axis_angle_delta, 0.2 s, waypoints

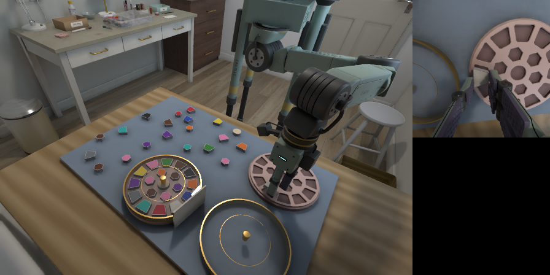R 699 202 844, 0 0 -100, -95 30 0, 24. Base. Camera 1069 176 1257, -68 -32 -66, -47 88 7

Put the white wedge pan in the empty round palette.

position: 0.0 -0.1 -1.7; rotation: -0.25 -0.11 -0.96 0.4; gripper: 1.9
base: 0.0 -0.1 0.0
